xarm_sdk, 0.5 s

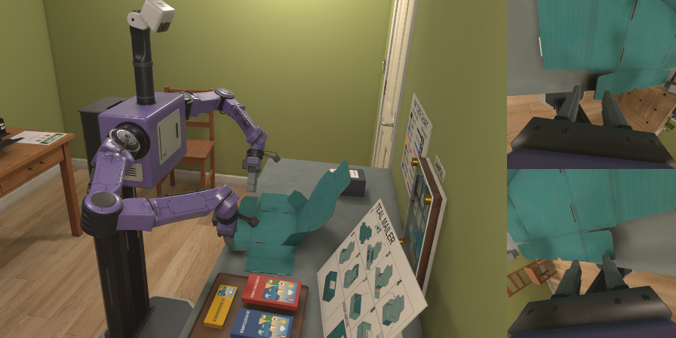R 398 -183 48, -1 49 -87, 3 -87 -49, 40. L 390 167 48, 1 -49 -87, 2 -87 49, 41. Base. Camera 694 -1317 795, -18 90 -40, 98 21 2
right.set_servo_cartesian([398.2, -183.2, 48.2, -150.8, 0.0, 1.7])
right.set_gripper_position(366)
left.set_servo_cartesian([389.6, 166.9, 47.9, 150.8, 0.2, 1.5])
left.set_gripper_position(366)
base.move(0.0, 0.0, 0.0)

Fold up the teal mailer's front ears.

right.set_servo_cartesian([415.7, -194.8, 39.0, -140.4, -0.3, 4.9])
left.set_servo_cartesian([387.7, 128.2, 38.4, 140.4, 0.2, 4.9])
base.move(-0.1, 0.0, 0.0)
